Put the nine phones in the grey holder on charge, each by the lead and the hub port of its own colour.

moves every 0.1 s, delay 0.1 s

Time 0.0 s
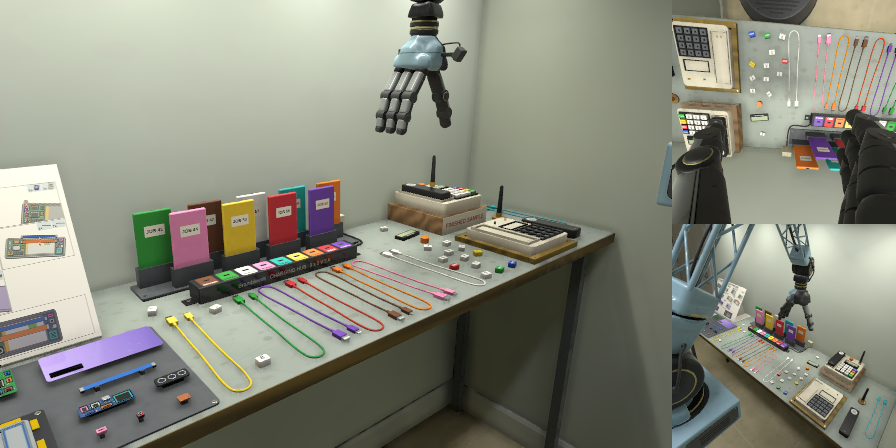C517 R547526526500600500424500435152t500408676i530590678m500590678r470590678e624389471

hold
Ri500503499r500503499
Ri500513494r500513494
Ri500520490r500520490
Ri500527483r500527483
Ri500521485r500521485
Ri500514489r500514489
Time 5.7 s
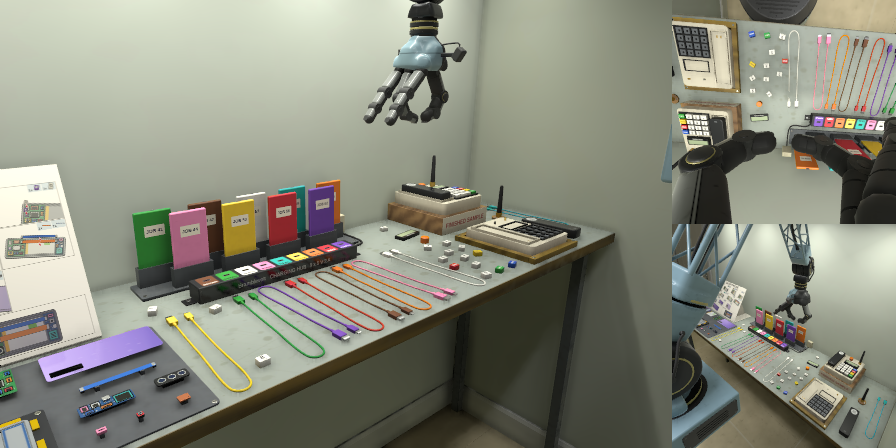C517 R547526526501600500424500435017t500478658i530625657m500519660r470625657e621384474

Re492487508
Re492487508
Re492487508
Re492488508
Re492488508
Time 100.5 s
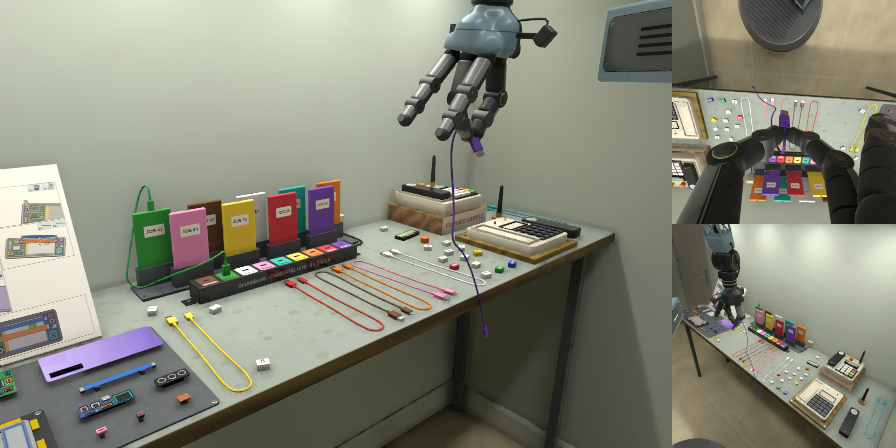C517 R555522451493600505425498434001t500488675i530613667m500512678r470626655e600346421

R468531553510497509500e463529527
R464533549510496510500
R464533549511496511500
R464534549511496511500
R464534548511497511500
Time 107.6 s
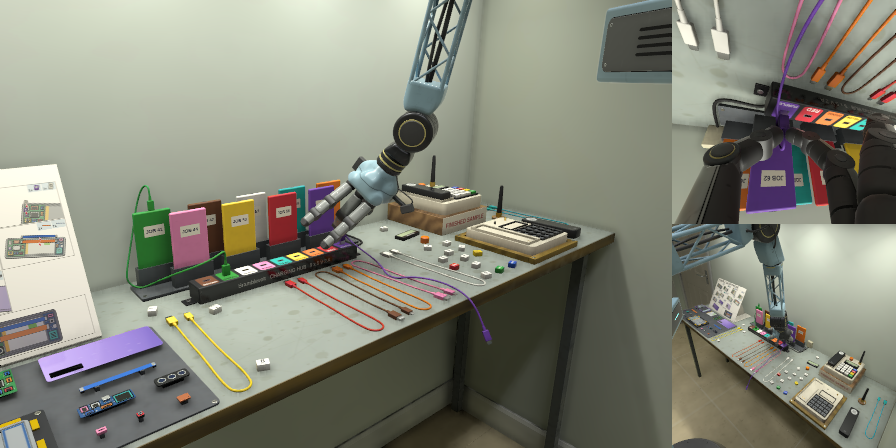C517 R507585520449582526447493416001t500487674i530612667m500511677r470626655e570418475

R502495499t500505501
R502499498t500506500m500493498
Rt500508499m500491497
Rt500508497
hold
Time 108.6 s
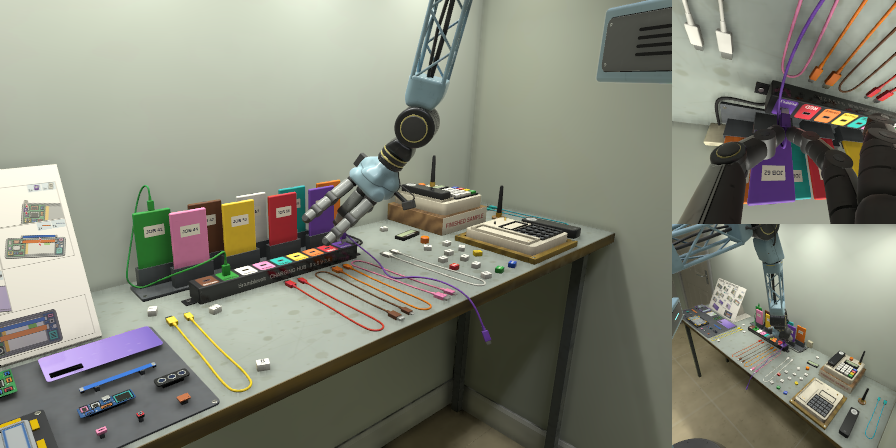C517 R507583520449582526447493416000t500489677i530612667m500513679r470626655e571416475

R503502498507499509500e496510501
R503501499506498509500
R504501501504499506500
R502501500
hold
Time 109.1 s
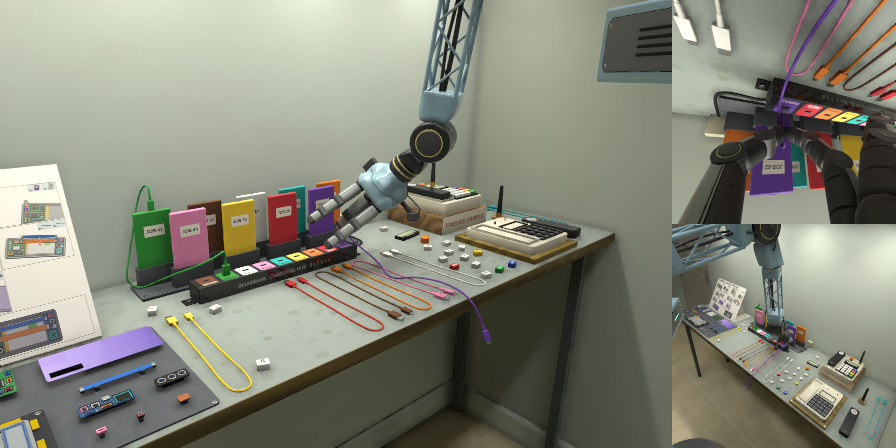C517 R509584520438572531449494414000t500489677i530612667m500513679r470626655e570421476

hold
hold
R500500499501501500500
R499500498501503499500
R499501497501504499500
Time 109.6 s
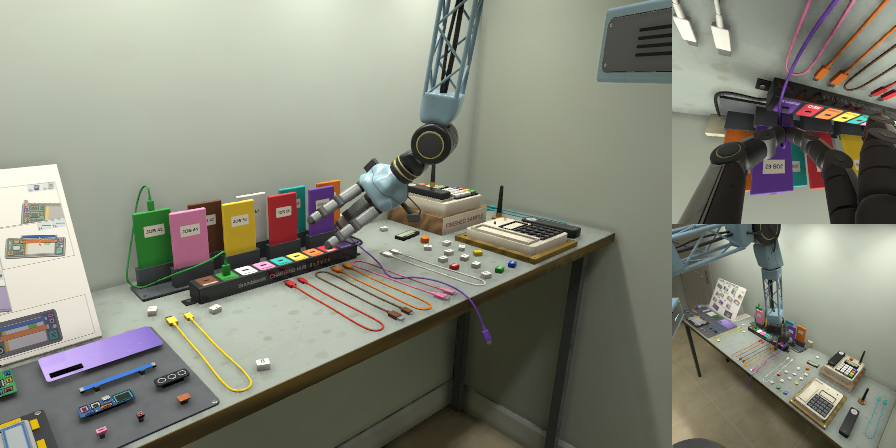C517 R508584520438572532449495414000t500489677i530612667m500513679r470626655e569421475

R499500498501504499500
R500501499501503500500
hold
hold
hold
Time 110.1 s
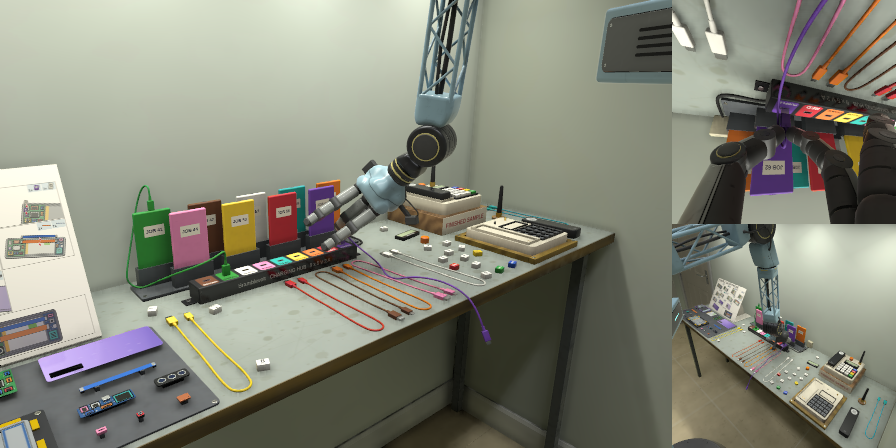C517 R508584519441572537444496417000t500489677i530612667m500513679r470626655e564421472

R501499500
R500498500498500498500
R500497501497500496500
R500497502497501496500
R500500501497501496500
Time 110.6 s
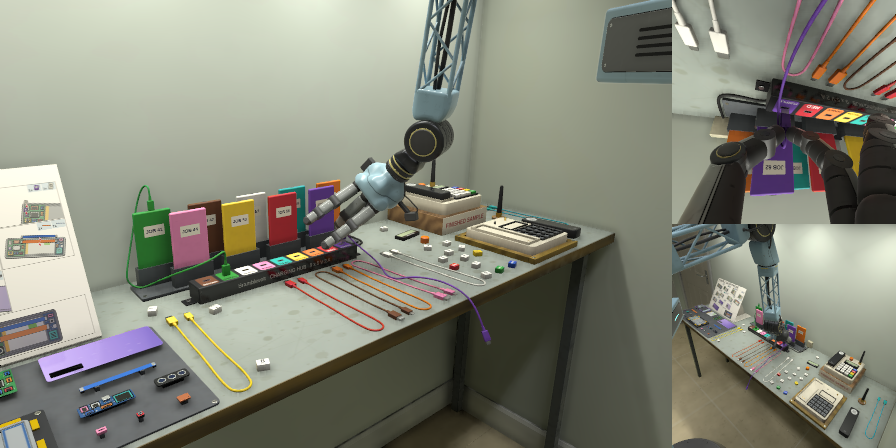C517 R508583519443575535444496417000t500489677i530612667m500513679r470626655e565419471

hold
R500500500499500499500
hold
hold
hold
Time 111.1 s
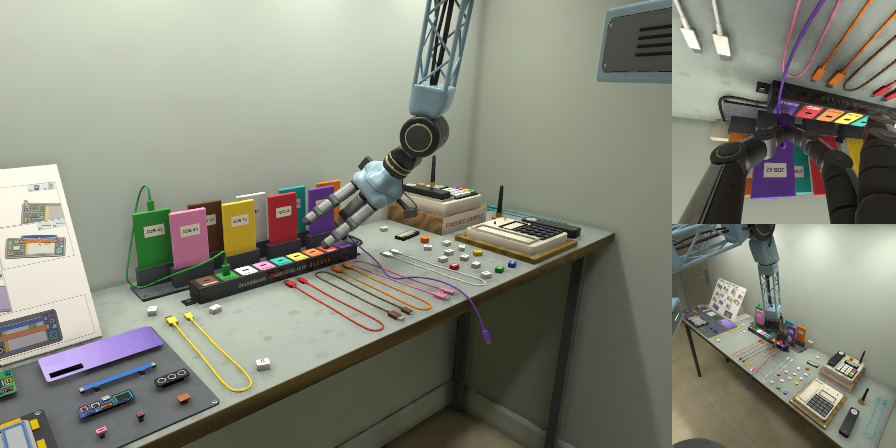C517 R508583519446577534443496418000t500489677i530612667m500513679r470626655e565418471

hold
R500502501501496504500
R500503501503493507500
R501504502503494506500
R499502501
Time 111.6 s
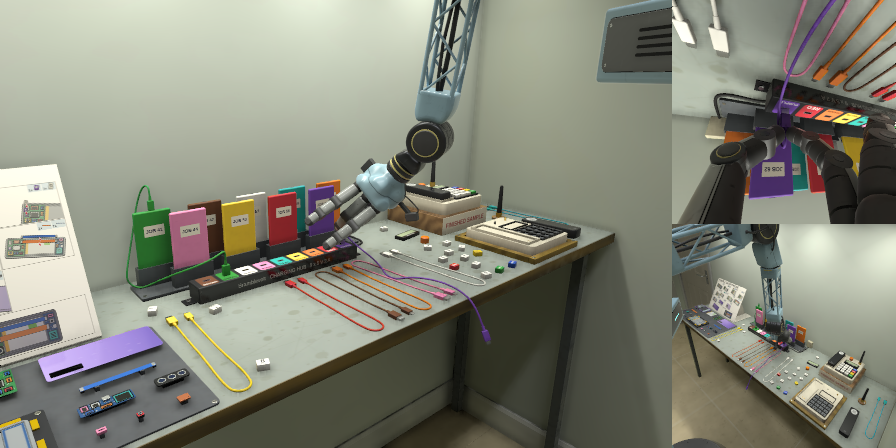C517 R508584520439573532449495414000t500489677i530612667m500513679r470626655e568420474

R498502500
R499503501
R501504501
R501504500t500500498m500496498
R501504500t500499497m500495497
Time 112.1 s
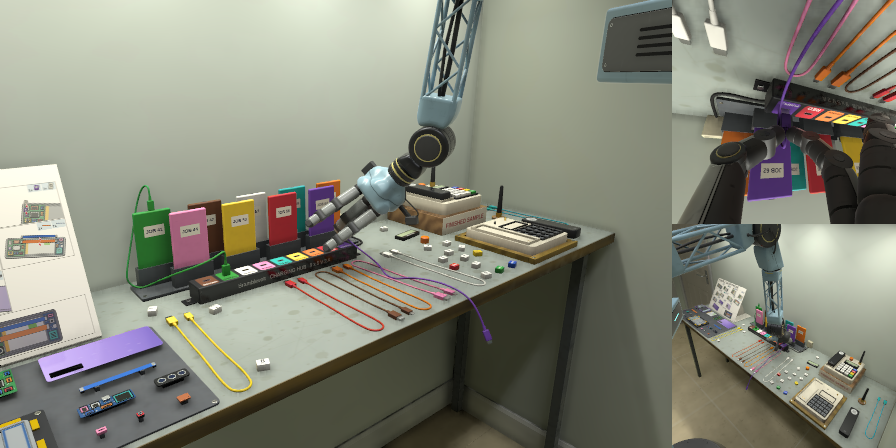C517 R507585520438572532450495414000t500489677i530612667m500513679r470626655e569423476

Rt500498497m500493497
Rt500500497m500491497
Rt500503497m500491496
Rt500507498
hold
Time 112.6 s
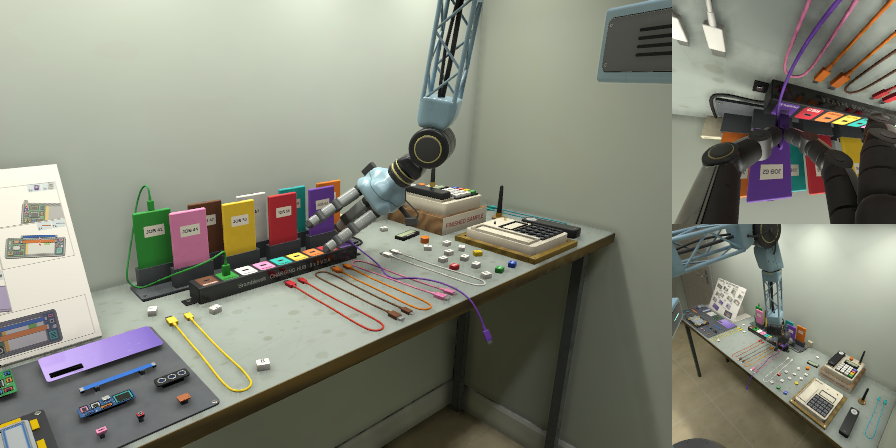C517 R507585520438572532450495414001t500485674i530613667m500510677r470626655e569423476

hold
R501502501500500500500
R500502500
R499503499502502498500
R498504498504503495500
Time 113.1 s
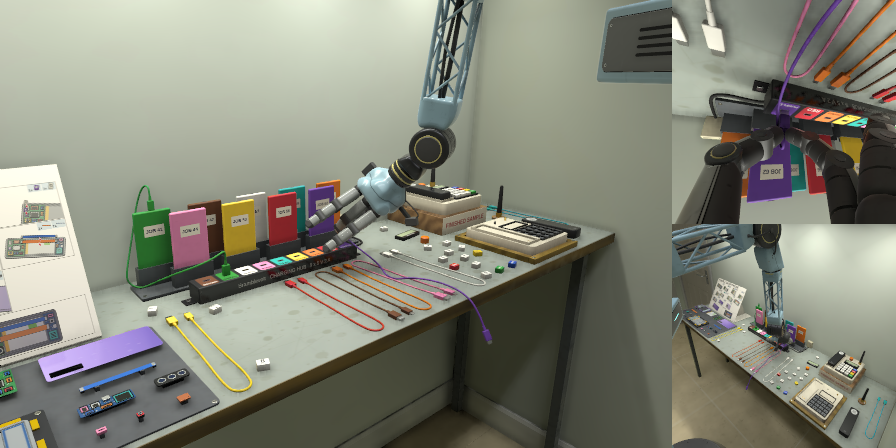C517 R507586520437571531450494414000t500487674i530613667m500511677r470626655e569423476

R498505498t500503501i500503497m500495499
R500506500t500505501
Rt500506501
R502506500t500507500i500504497
Rt500506499i500504498m500493498
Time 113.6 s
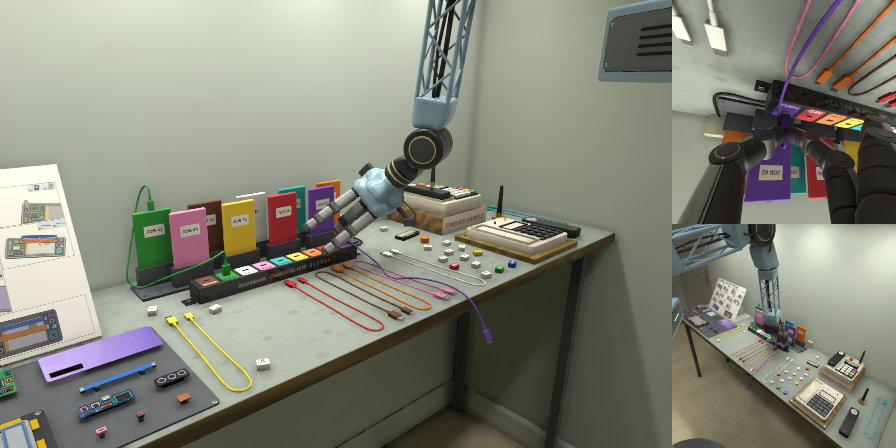C517 R507586519441572536448499415000t500490676i530610669m500513678r470626655e563423472

Rt500504498m500491497
R501507500
hold
hold
hold
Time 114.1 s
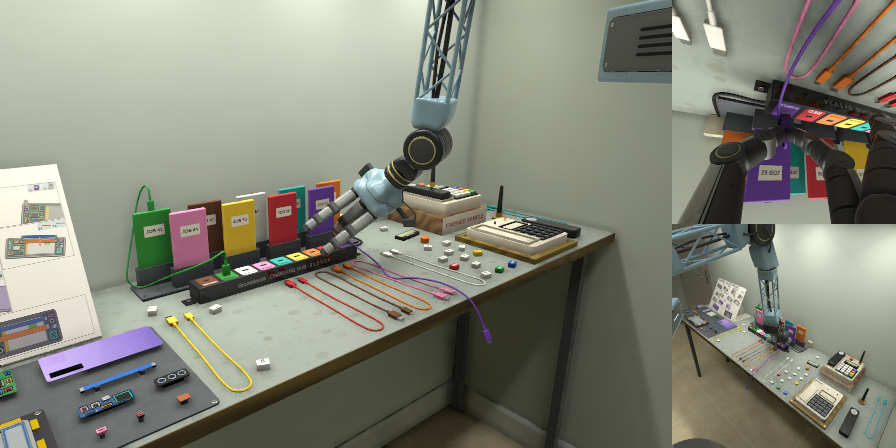C517 R506586519441572536448500415000t500490676i530614666m500513678r470626655e563423472

R502508500498500503500
R503509501497500506500
R504510501
R502511500
R500512499499499500500t500499499i500508494m500493498
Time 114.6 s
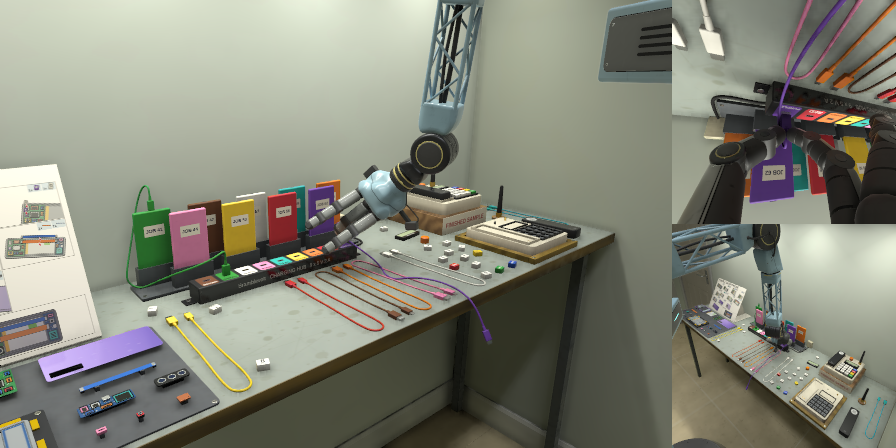C517 R507587520437569534448495415000t500490676i530614666m500513678r470626655e567425476

Rt500498498
Rm500494498
Rt500500498i500503497
Rt500501499i500503497
Rt500503500i500503497m500495499
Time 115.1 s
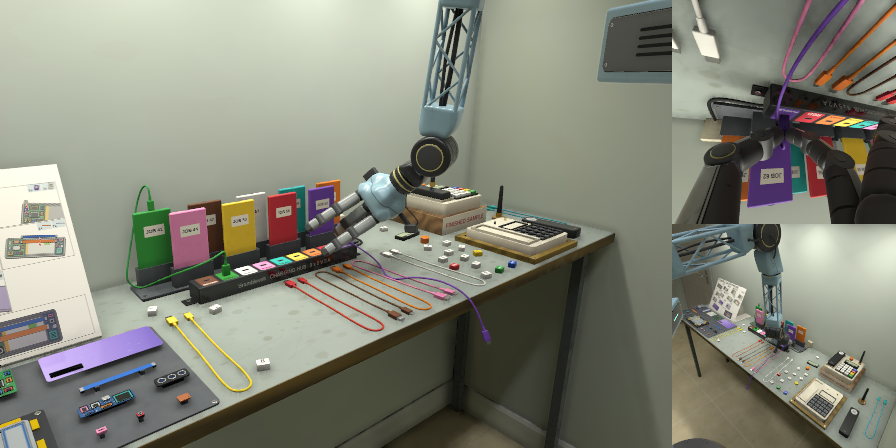C517 R507588519436569533449494414001t500487674i530621661m500512677r470626655e568427477

hold
hold
R500503500
R500499500
R499499500
Rt500502500i500503497
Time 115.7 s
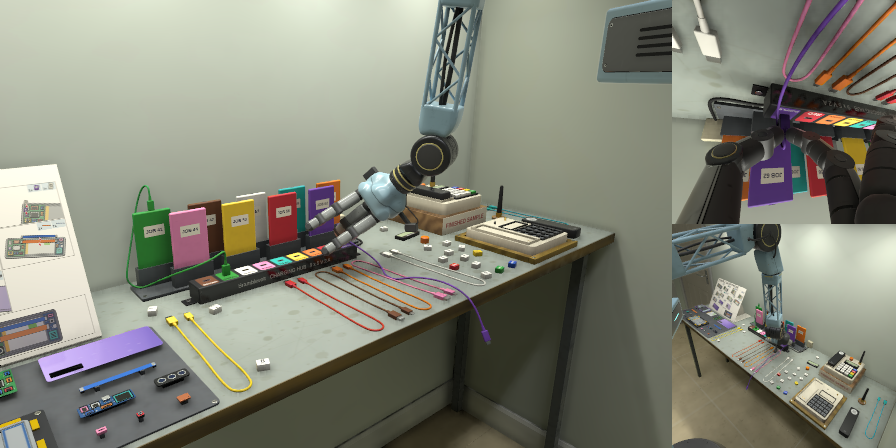C517 R507587520436569533449494414001t500488675i530620661m500512678r470626655e568426476

Rt500504500
Rt500506500m500494498
Rt500492500i500503497m500504499
Rt500496498i500503497
Rt500496498m500504499
